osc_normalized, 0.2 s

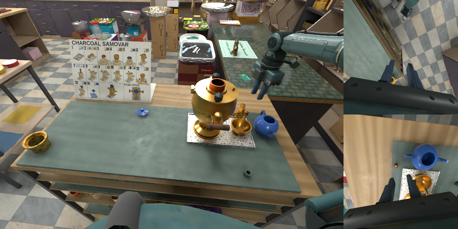R 543 -490 149, -2 0 -100, -100 2 2, 30. L 339 285 287, 1 1 -100, -49 87 0, 32. Base. Head -13 44. Camera 109 -19 543, 70 -17 -70, -23 -97 0

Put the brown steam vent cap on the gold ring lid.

[0.052, -0.048, -0.236, 0.000, -0.001, -0.058, 0.45, 0.000, 0.000, 0.000, 0.000, 0.000, 0.000, 0.42, 0.000, 0.000, 0.000, 0.000, 0.000]
